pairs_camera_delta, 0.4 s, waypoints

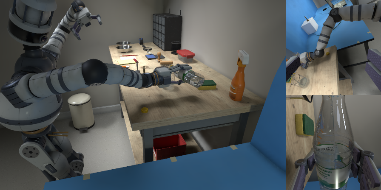R 207 -102 922, 95 -17 27, -2 -87 -49, 59. L -263 -317 933, 40 75 -53, -87 49 4, 120. Camera 1352, -3 -89 -45

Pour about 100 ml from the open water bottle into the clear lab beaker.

R: position x=-3 y=+3 z=+1 rotation rx=+8.4 ry=-3.2 rz=+4.6 grip=-9 | L: position x=+0 y=+0 z=+0
